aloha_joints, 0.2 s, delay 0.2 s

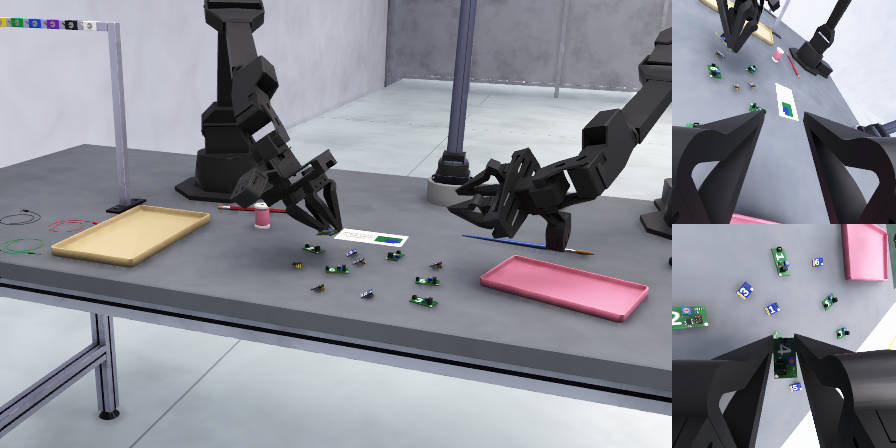R joints 27 23 97 44 50 26, 445 -150 66, 0 60 -80, 43 72 54, 19. L joints 31 41 75 72 79 100, 408 41 114, -45 -82 -36, -83 23 51, 36. Camera 1492 97 413, -93 -21 -30, -23 97 2
[0.538, 0.711, 1.307, 1.254, 1.383, 1.739, 0.54, 0.474, 0.405, 1.696, 0.771, 0.873, 0.462, 0.29]

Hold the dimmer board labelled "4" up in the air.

[0.538, 0.711, 1.307, 1.253, 1.383, 1.739, 0.54, 0.614, 0.463, 1.587, 0.853, 0.921, -0.255, 0.13]
